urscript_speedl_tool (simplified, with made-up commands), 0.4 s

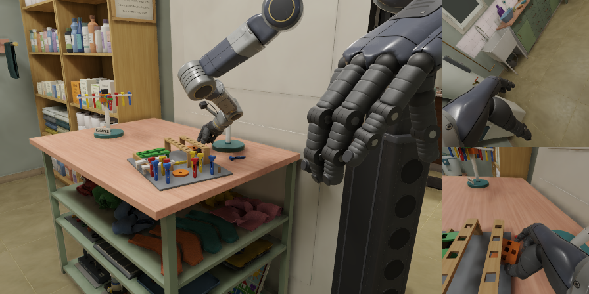R -93 381 1293, -49 87 -10, -20 0 98, 33, tips 15 13 124, 15 79 125, 6 44 69, -10 40 61, -21 40 55. L 134 86 267, 0 100 0, 96 0 27, 96, tips 15 12 123, 21 -106 124, 4 -106 125, -13 -107 122, -28 -104 102. Base. Camera 1215, 0 28 96, 100 0 0

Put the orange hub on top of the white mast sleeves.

right: speedl(in_tool([-0.028, 0.028, -0.095, 0.00, 0.00, 0.00]), a=5)
right: rq_move(205)
right: set_thumb([0.000, 0.000, 0.000])
right: set_index([0.000, 0.000, 0.000])
right: set_middle([0.000, 0.000, -0.008])
right: set_ring([0.000, 0.002, -0.008])
right: set_little([-0.002, 0.001, -0.006])
left: speedl(in_tool([0.001, 0.001, 0.000, 0.00, 0.00, 0.00]), a=5)
left: rq_move(0)
left: set_thumb([0.000, 0.000, 0.000])
left: set_index([0.000, 0.000, 0.000])
left: set_middle([0.000, 0.000, 0.000])
left: set_ring([0.000, 0.000, 0.000])
left: set_little([0.000, 0.000, 0.000])
set_base([0.000, 0.000, 0.000])
